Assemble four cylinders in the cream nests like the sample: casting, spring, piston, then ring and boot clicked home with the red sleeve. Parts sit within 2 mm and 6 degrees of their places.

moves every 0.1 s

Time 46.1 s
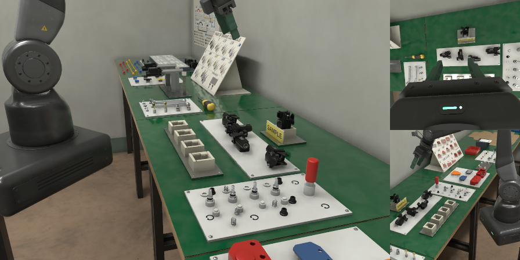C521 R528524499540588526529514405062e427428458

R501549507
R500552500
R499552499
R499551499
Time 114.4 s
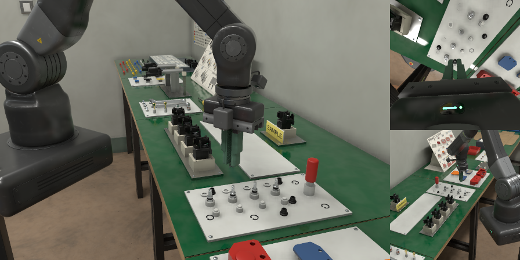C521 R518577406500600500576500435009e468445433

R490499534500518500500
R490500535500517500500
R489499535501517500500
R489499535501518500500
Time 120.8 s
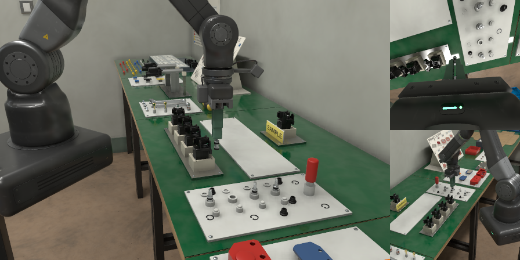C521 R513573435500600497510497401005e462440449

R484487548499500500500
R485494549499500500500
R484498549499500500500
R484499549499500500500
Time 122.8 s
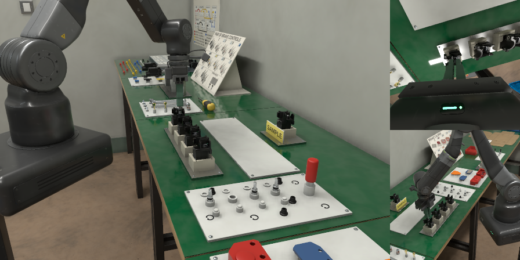C521 R489580515501599488510487401005e445445494

R499503499
R499501500502500500500
R500501500505500500500
R500501498508500501500
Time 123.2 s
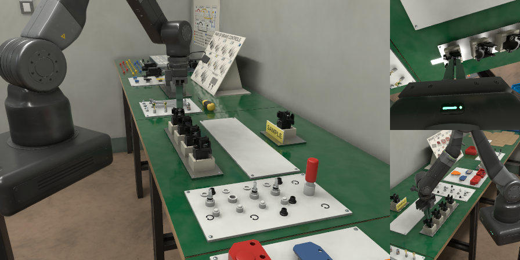C521 R489581515501600493511492401005e446445494

R500501497509500501500
R500501497506500500500
R499502498502500500500
hold
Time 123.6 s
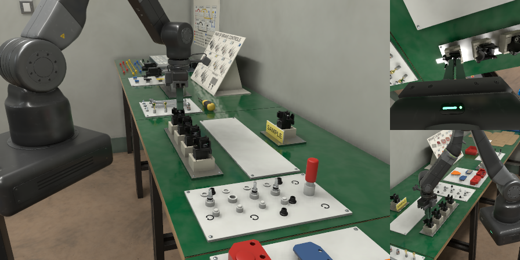C521 R489582514500600500511500401005e447444492

hold
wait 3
R499500499
R499500498
hold
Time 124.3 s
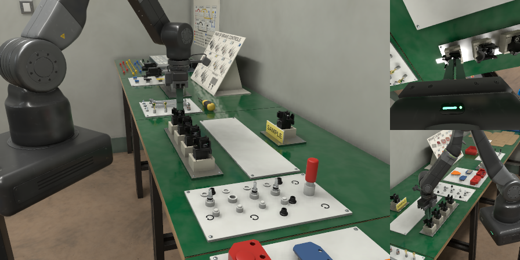C521 R489582514500600500511500401005e447444492

hold
hold
R499499499500500500510
R499499499500500500508
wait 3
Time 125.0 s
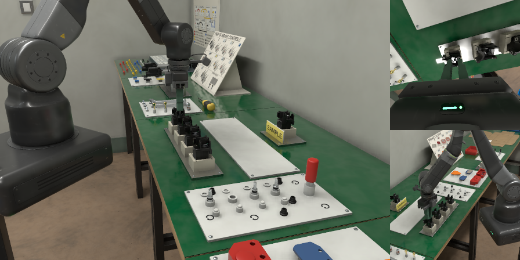C521 R489582514500600500511500401013e447444492

hold
R500496497500500500503
R502490491
R504490478
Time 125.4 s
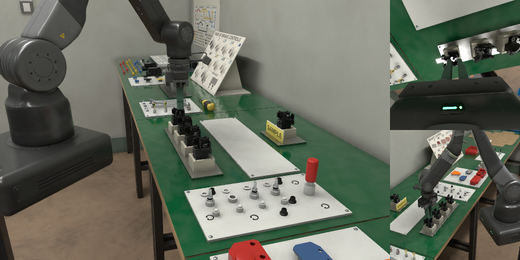C521 R490580512500600499511499401013e446443490

R507495463
R508498452
R509499448
R509499448
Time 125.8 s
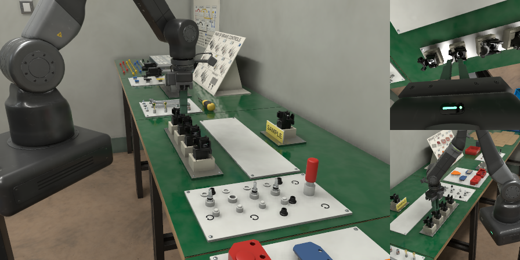C521 R493579493500600500511500401016e449440480

R509500447
R509500447
R509499448
R509499448
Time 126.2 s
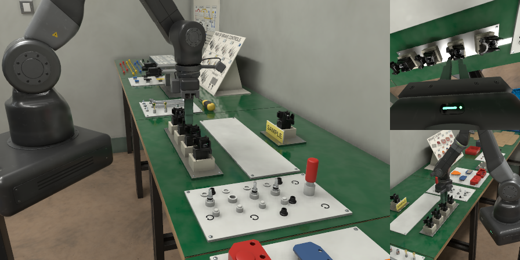C521 R497579470500600500511500401016e454438468

R509500447
R509500447
R509500448
R509502448
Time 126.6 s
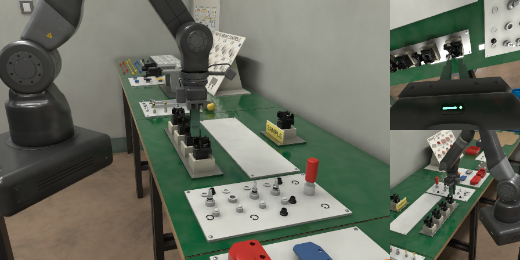C521 R501579447500600500511500401016e458439455

R509505448
R510507449
R509510449
R509512450
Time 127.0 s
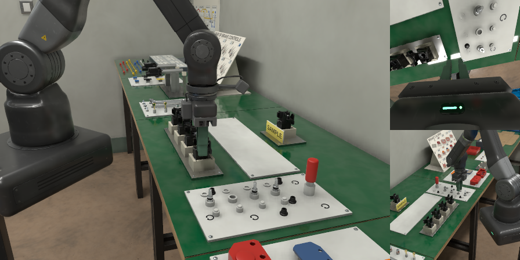C521 R505582424500600500511500401016e465442442

R509512452
R507510461
R505507473
R503503485
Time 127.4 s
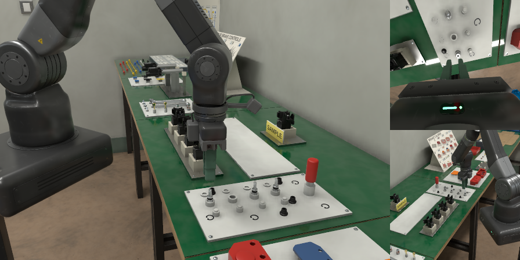C521 R508587406500600500511500401016e470447432

R500501494
hold
hold
hold
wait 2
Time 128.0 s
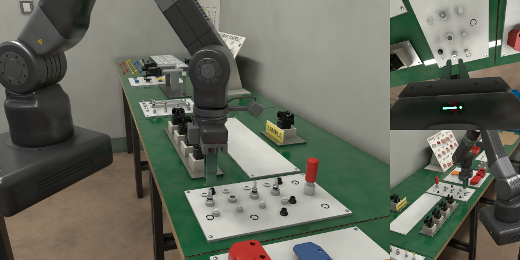C521 R508587405500600500511500401016e471448431

hold
R500500502
hold
hold
hold
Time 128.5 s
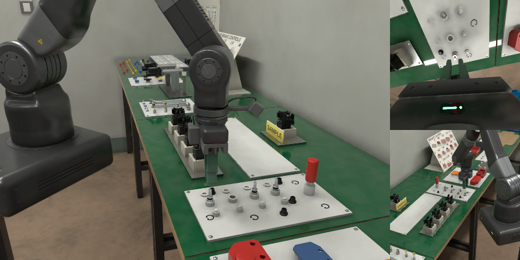C521 R509587405500600500511500401016e471448431

R499508500
R499517500
R500518500
R500513501
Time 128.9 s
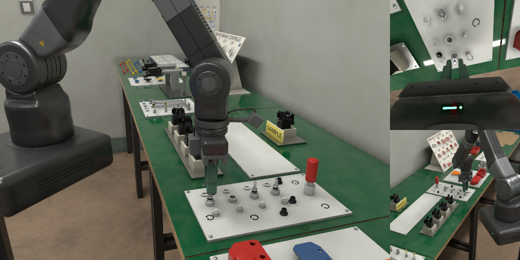C521 R509594405500600500511500401016e475451430

R499506501
hold
hold
R499500500500500500484
hold
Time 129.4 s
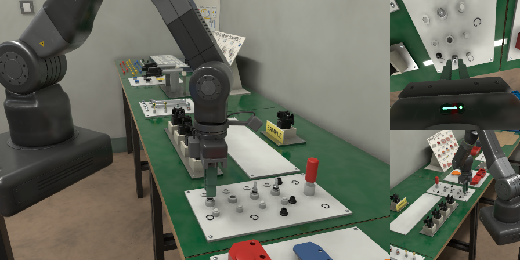C521 R508595405500600500511500401016e476453430

hold
hold
hold
hold
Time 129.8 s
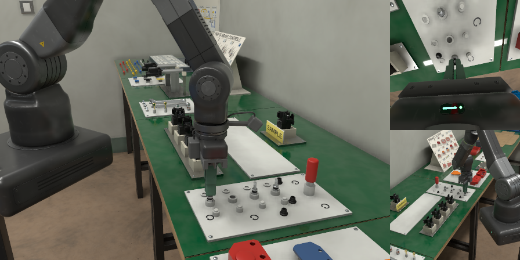C521 R508595405500600500511500401005e476453430

hold
hold
R499492501
R498484503
R496476514
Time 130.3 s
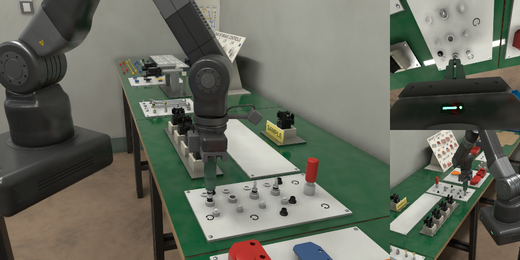C521 R508590406500600500511500401005e474450431

R495472526499500500500
R493472537
R493475544499500500500
R492477547498500500500
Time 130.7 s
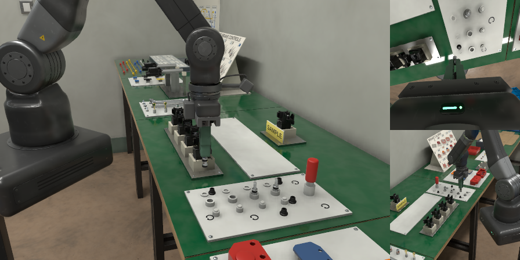C521 R506579423500600497510497401005e463441442

R491478547
R491481548499500500500
R491486549499500500500
R492492550498500500500
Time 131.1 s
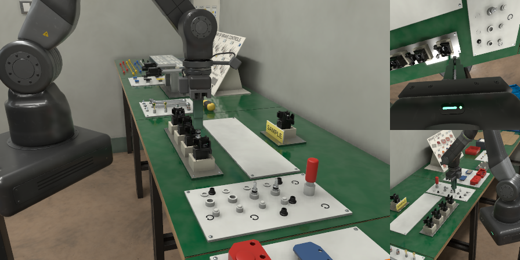C521 R502571444500600494510494401005e453436454

R491497551498500500500
R491500552
R491500552499500499500
R491500552498500499500
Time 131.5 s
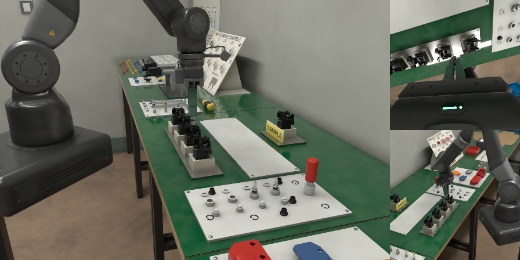C521 R499571467501600491510491401005e448435465

R490500552
R491500551499500500500
R492501549499500500500
R494507537499500500500
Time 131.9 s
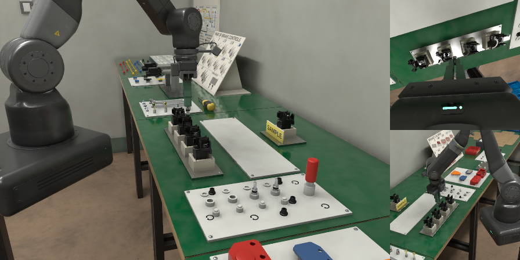C521 R496572489502599488510488401005e445437476

R495513523
R498516510
R499515502
R500512499
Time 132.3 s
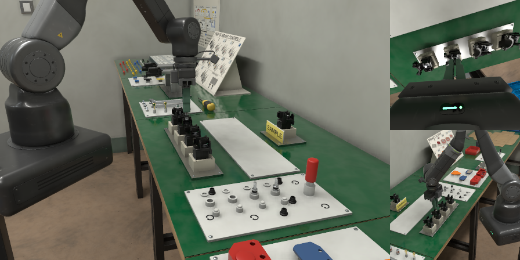C521 R495578493501599488510488401005e449441483

R500508499
R499505499
R499503499
R499502499502499500500
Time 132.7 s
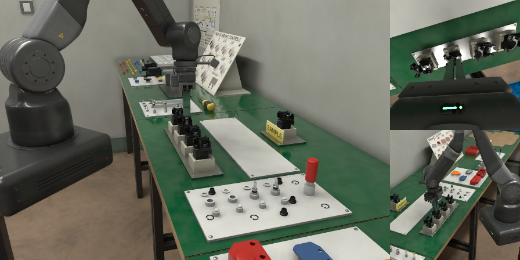C521 R495581493501599488510488401005e451442484

R499501500504500500500
R499500499507500501500
R500501497509500501500
R500502497507500501500
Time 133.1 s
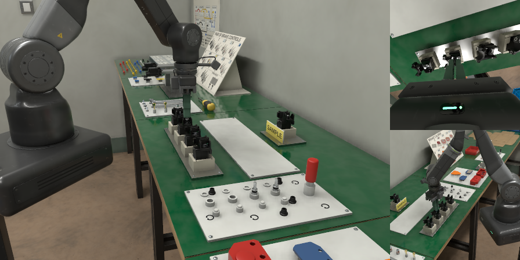C521 R495581492500600499511499401005e452442481

R499502498
hold
hold
hold
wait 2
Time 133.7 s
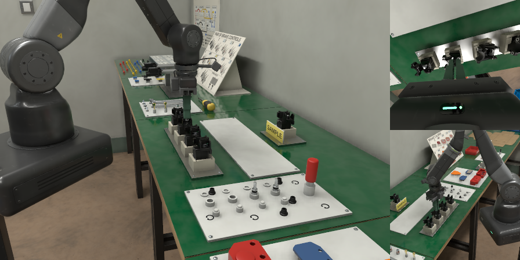C521 R495582492500600500511500401005e453442481

R499500499
hold
hold
hold
R498499499500500500510
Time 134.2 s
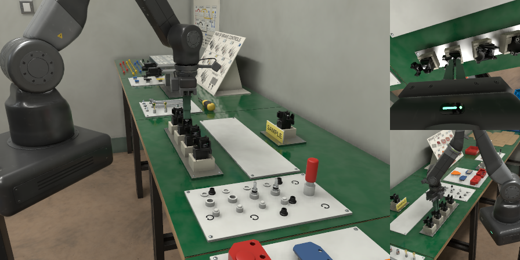C521 R495582492500600500511500401005e453442481

R499499499500500500508
R499499500
hold
hold
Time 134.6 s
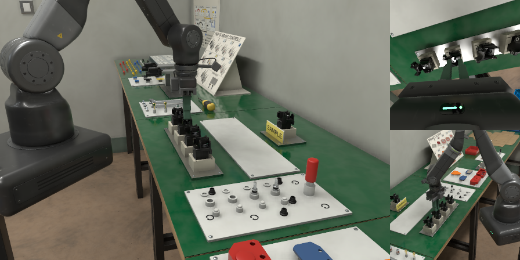C521 R495582492500600500511500401014e453442481

hold
R501496496500500500503
R504491491
R509490480
